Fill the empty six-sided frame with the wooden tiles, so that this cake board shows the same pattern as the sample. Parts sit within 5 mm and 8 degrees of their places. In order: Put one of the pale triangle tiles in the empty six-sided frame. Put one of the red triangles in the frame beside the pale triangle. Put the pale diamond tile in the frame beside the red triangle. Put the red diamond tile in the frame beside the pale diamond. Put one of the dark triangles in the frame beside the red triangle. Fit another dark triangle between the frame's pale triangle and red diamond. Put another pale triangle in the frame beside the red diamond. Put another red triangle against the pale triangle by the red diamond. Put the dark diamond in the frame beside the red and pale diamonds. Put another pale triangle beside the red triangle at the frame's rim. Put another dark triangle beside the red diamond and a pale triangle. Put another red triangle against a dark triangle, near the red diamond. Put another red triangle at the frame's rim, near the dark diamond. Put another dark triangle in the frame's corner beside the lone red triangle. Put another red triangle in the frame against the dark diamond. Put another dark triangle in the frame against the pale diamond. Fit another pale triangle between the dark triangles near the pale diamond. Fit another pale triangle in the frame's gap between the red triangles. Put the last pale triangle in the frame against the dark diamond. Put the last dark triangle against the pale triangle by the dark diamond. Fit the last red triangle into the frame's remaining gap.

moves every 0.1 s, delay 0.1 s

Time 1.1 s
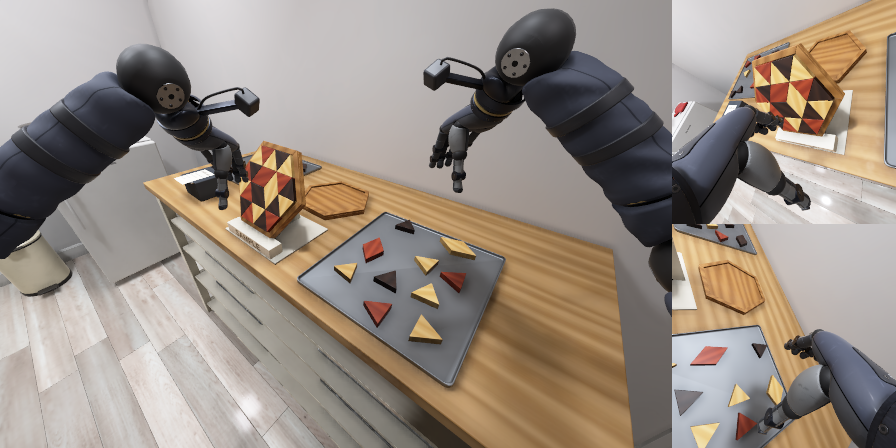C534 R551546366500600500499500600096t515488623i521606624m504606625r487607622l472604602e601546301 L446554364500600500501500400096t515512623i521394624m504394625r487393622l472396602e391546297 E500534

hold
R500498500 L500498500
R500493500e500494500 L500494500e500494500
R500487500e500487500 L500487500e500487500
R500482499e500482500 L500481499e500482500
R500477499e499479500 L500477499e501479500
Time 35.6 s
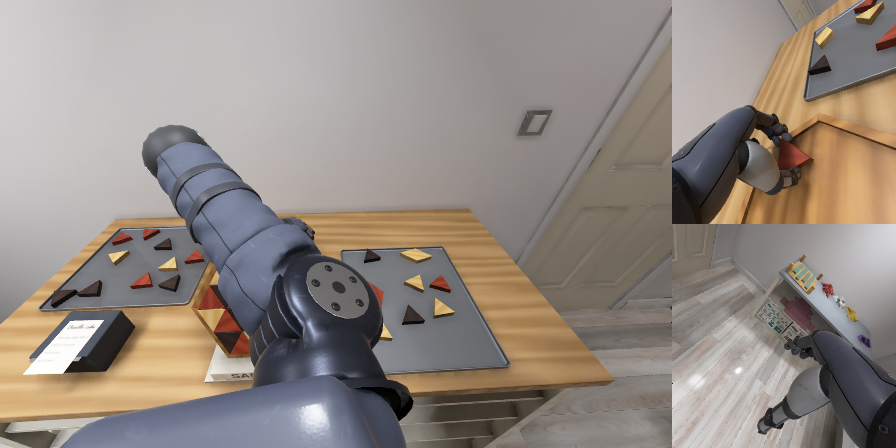C537 R642545201500600500598500518096t515488623i521606624m504606625r487607622l472604602e587545140 L469641406519597512416523451036t516480624i524429626m506428625r490459561l478460556e437538343 E580537

Lt500492499i499504499m500504499r500500499l500500499
Lt500498500i500501500m500501500r500501501l500501501
L500501501t500501500i500499500m500499500r500500502l500500502
L501500501t500502500i500497500m500497500r500500502l500500502
L501498501t500503500i500496500m500496500r500500501
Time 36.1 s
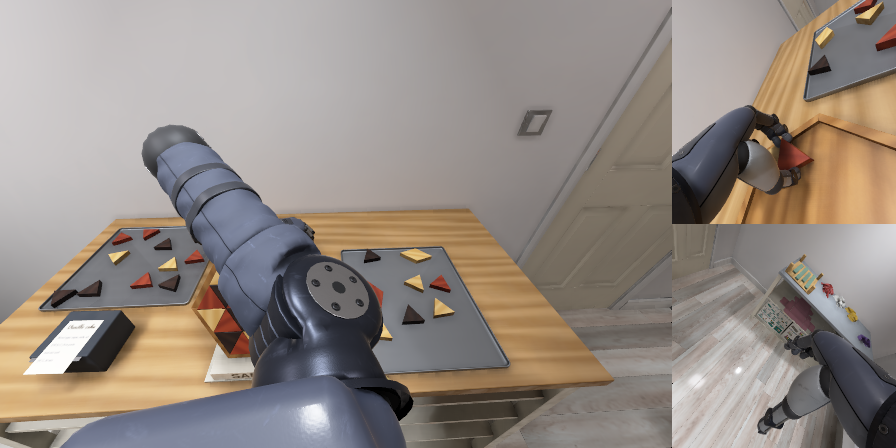C537 R642545201500600500598500518096t515488623i521606624m504606625r487607622l472604602e587545140 L469641406519597512416523451037t516481624i524429626m506428625r490459560l478460555e437538344 E580537

L501491500t500504500i500495500m500495500
L503484499499499500500t500511500i499487500m500488500r500500502l501500501
L515478499499498501500t500512500i499486500m501487500l501501502
L530476498499497501500i499490500r500500502l501501503
L546482498499496502500r500500502
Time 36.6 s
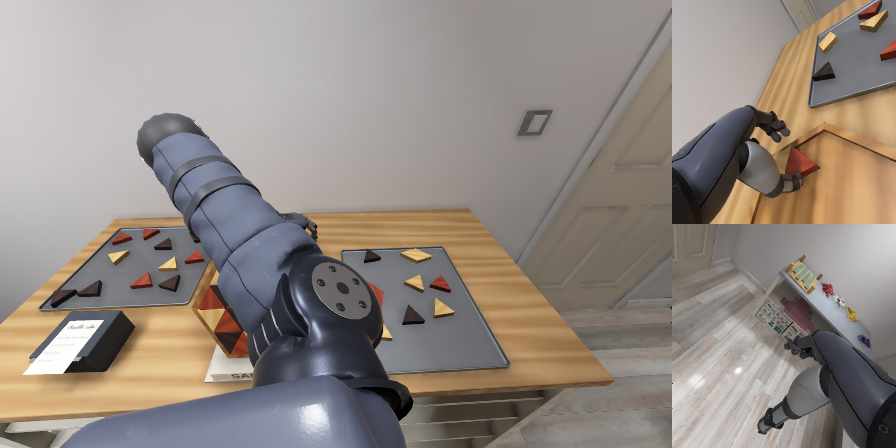C537 R643545201500600500598500518096t515488623i521606624m504606625r487607622l472604602e588545139 L474634406518598511417521449064t516492625i524413626m506414625r490459563l479460557e439530342 E580537

L556491497498495503500r500500502
L561498497498494503500l500500501
L561500497498494503500r500501501
L561499497498494503500r500501501
L560499497497493503500t499499500
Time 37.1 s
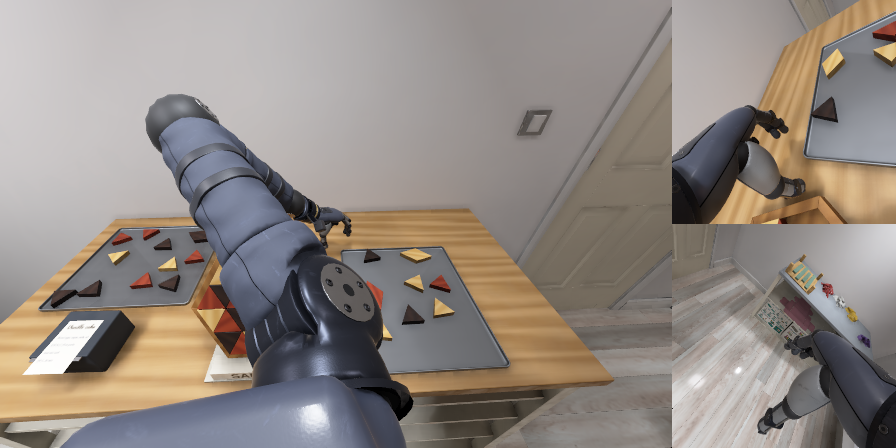C537 R642545201500600500598500518096t515488623i521606624m504606625r487607622l472604602e587545139 L501631404512599509421515441069t516495624i523412626m506412625r490459565l479461559e443528345 E580537

L560499497497493503500
L561499497498493503500
L561499497498493503500
L560500498498493503500
L559502498497494503500
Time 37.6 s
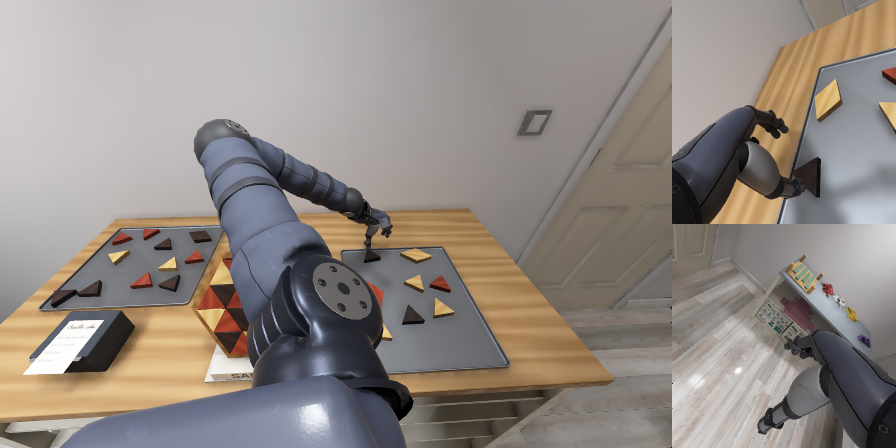C537 R642545201500600500598500518096t515488623i521606624m504606625r487607622l472604602e587545139 L536630402505600505429507430068t515495624i523412626m506412625r490460566l479461560e456542358 E580537

L558505498497495503500
L550512498498495502500
L540519498499496501500
L524524499500497501500
L511525499500498501500
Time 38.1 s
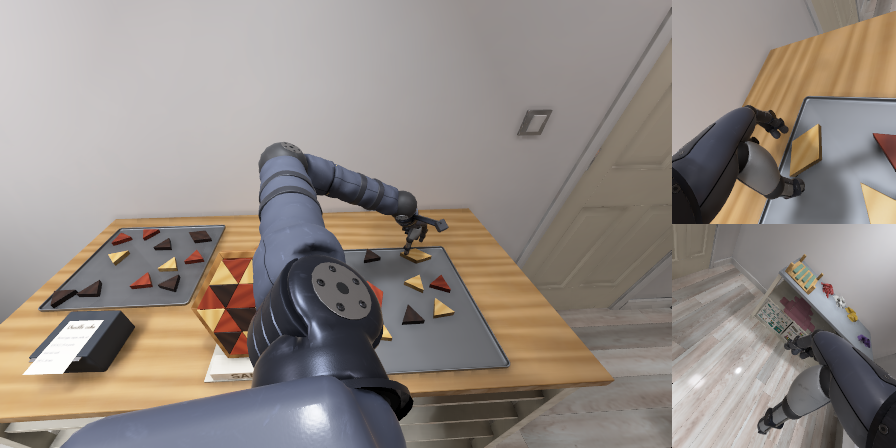C537 R642545201500600500598500518096t515488623i521606624m504606625r487607622l472604602e587545139 L562637401500600500436500423068t515495624i523412626m506412625r490460566l479461560e476555366 E580537

L503518500
L500510500
hold
hold
hold
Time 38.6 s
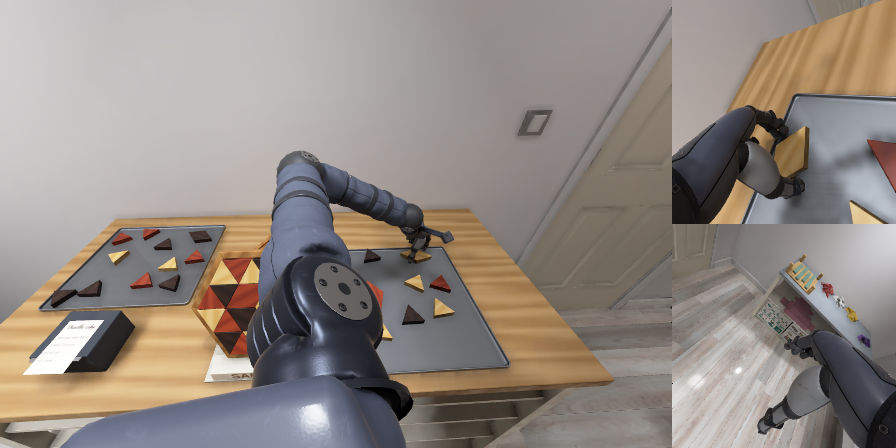C537 R642545200500600500598500518096t515488623i521606624m504606625r487607622l472604602e587545139 L564644401500600500437500423068t515495624i523412626m506412625r490460566l479461560e479557366 E580537

hold
L501500499t500496500i500503500m500504500
L502500499t500489500i500510500m500511500
L502500500500499500500i500510500
Lt500497500i500500499m500501500
L500502500t501492499i500502499m500503499r500500498l500500498
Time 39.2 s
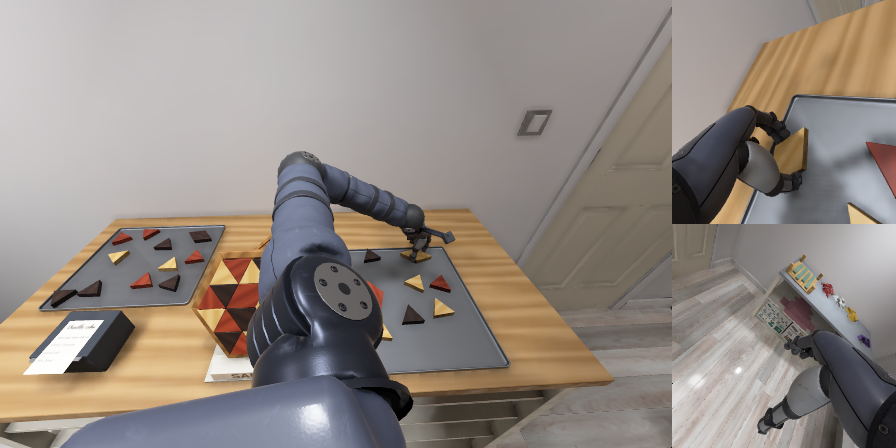C537 R642545201500600500598500518096t515488623i521606624m504606625r487607622l472604602e587545139 L565644401500600500437500422050t515486625i523420626m506421625r490460566l479461560e480557367 E580537

L500504500t501488499i500504500m500505499r500500497l501500497
Li500506500
Lt501489499i500506500m500507499r500500497l501499497
Lr500500497
L500500500l500500498
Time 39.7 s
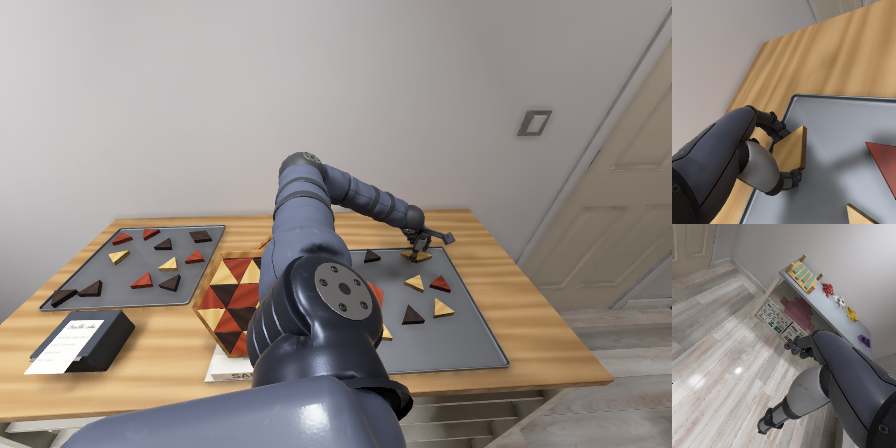C537 R643545201500600500598500518096t515488623i521606624m504606625r487607622l472604602e587545140 L565645401500600500437500422047t515483624i524421625m507421625r490460561l479460555e480557367 E580537

L499493500r500500497l500500498
L497483500500498500500l500500498
L488472500500492499500
L476467498500486499500t500491498i499504499r500499498l500499498
L459474498500481500500t500491499m499505500
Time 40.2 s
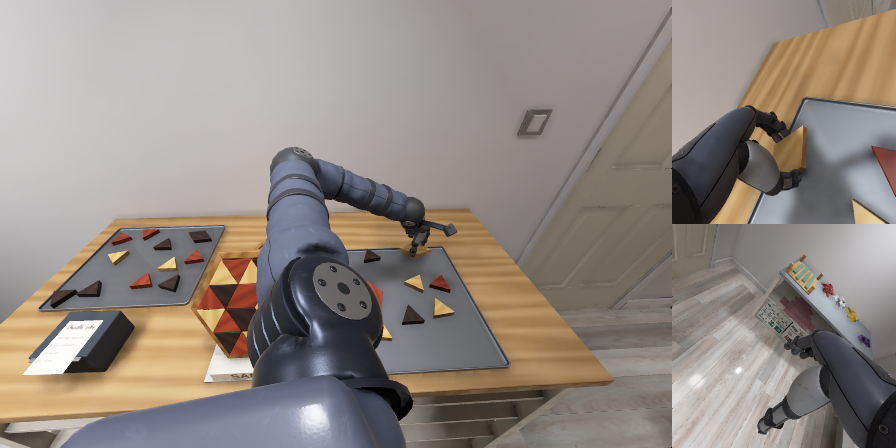C537 R642545200500600500598500518096t515488623i521606624m504606625r487607622l472604602e587545139 L559634401501600500446501416047t515483624i524421625m507422625r490460558l479460553e473553365 E580537

L445485498499476500500t500492499i500503500
L438494498499473501500t500490499m500505499r499499499l500499499
L438499498500471501500i500504500e471485487
L438501498500469501500t500491499r499499499
L437501498500467500500t500492499r500499499
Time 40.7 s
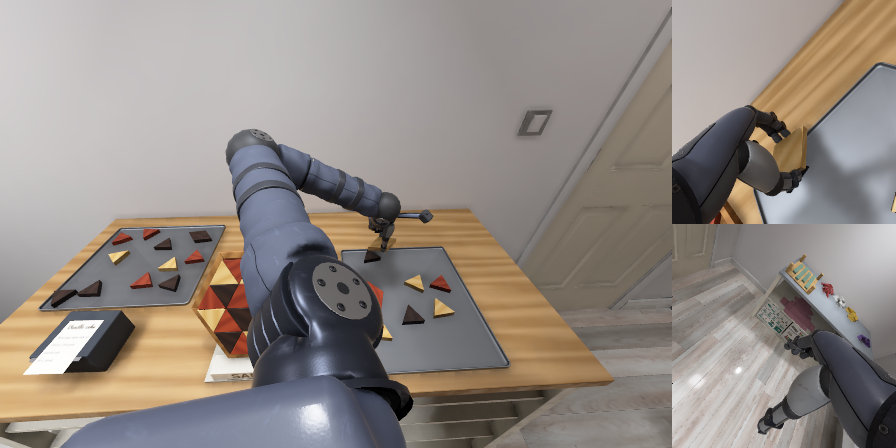C537 R643545201500600500598500518096t515488623i521606624m504606625r487607622l472604602e587545139 L528630400500600500494501400047t515484624i524421625m507422625r490458557l478458551e457543358 E580537

L436501498499466500500i500503499m500504499
L437500498499467500500r500499500
L437500498499467501500t500492499i500503500e481491486
L437501497500468501500t500491499m500505499e481493485
L438501497500469501500t500489499i499505500m499506499e482492485
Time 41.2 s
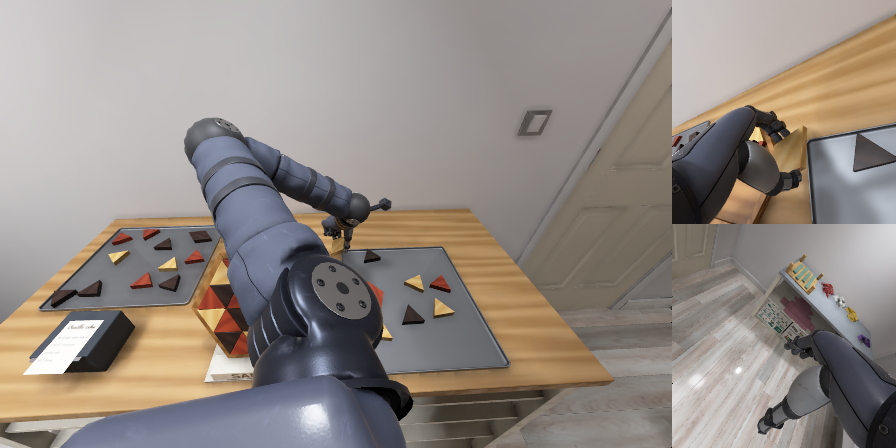C537 R643545200500600500598500518096t515488623i521606624m504606625r487607622l472604602e587545139 L495630399501600501552500415048t515484624i524421625m507421625r490457556l478458551e446537350 E580537

L438501498499471501500e483492485
L444502498499475500500
L451504498500480500500t500490499m500506499
L461507499500485501500t500492499i500504500
L470510500500489501500m500505499
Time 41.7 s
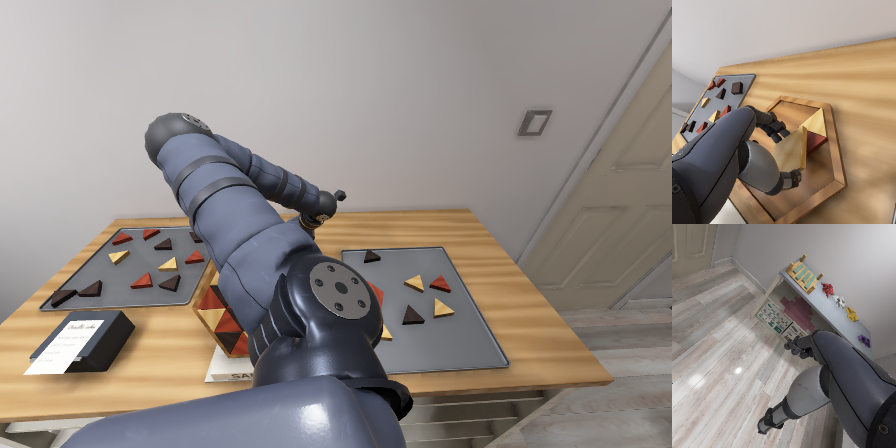C537 R643545201500600500598500518096t515488623i521606624m504606625r487607622l472604602e588545139 L468632397501600500582500442047t515484625i523421625m506422625r490457556l478458551e439534344 E580537

L482511500500493500500t500493499i500503500
L492510499500496500500m500504499r500500501l501500501
L497506500t500494499
L500502500t500493499l501501501
Lt500491499
